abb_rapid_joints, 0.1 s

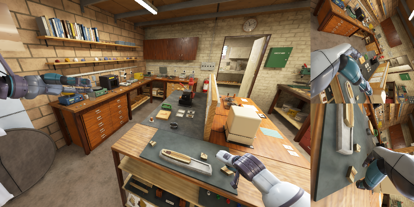R joints 23 48 -22 114 19 -64 -7, 668 -371 81, 34 -49 -80, 84 53 3, 38, tips 21 18 153, 22 98 154, 9 55 93. L joints 30 58 23 136 71 -78 120, 532 336 592, 56 -82 -14, -75 -57 35, 119, tips 21 14 152, 30 -130 154, 6 -130 154. Torso joints 563. Camera 127 12 699, 91 11 -39, 12 -99 0
T_ROB_R: MoveAbsJ [23.2,47.5,-22.0,114.4,18.7,-64.1,-7.3], vmax, fine, tool0;
T_ROB_R: g_MoveTo 37.8;
T_ROB_R: Set_thumb [21.1,18.2,153.1];
T_ROB_R: Set_index [21.5,98.2,154.5];
T_ROB_R: Set_middle [8.6,54.6,92.7];
T_ROB_L: MoveAbsJ [30.0,57.9,23.5,135.5,71.4,-78.0,120.3], vmax, fine, tool0;
T_ROB_L: g_MoveTo 119.0;
T_ROB_L: Set_thumb [21.4,13.5,151.9];
T_ROB_L: Set_index [29.9,-129.6,153.6];
T_ROB_L: Set_middle [5.8,-130.1,154.5];
Set_torso [562.9];

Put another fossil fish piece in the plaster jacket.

T_ROB_R: MoveAbsJ [23.0,46.9,-22.1,114.1,16.7,-65.0,-6.4], vmax, fine, tool0;
T_ROB_R: Set_thumb [21.0,18.2,153.1];
T_ROB_R: Set_index [21.5,98.0,154.5];
T_ROB_R: Set_middle [8.6,54.5,92.2];
